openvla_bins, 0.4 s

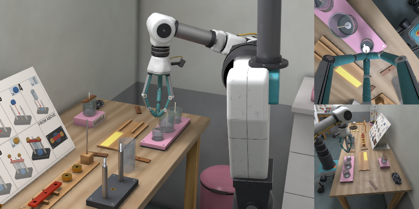R 1 30 1711, -4 93 35, -10 35 -93, 0, tips 0 -7 199, 5 2 199, -5 3 200. Base. Camera 755, 3 -93 -36

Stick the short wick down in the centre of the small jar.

128 148 135 128 128 128 1 128 128 128 128 128 128 128 128 128 128 128 128
